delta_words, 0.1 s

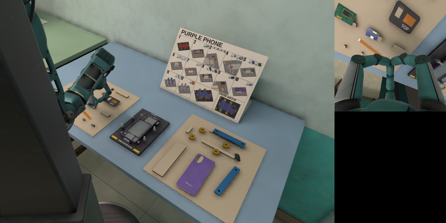R -254 651 734, -1 100 0, 83 1 -56, 4, tips 0 -10 137, 9 5 137, -9 5 137. Base. Camera 719, 4 68 73, 100 -6 0

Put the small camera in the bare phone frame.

R right 64 near 9 tipright 1 close 3t500503498i495497496m505497496 B500500500
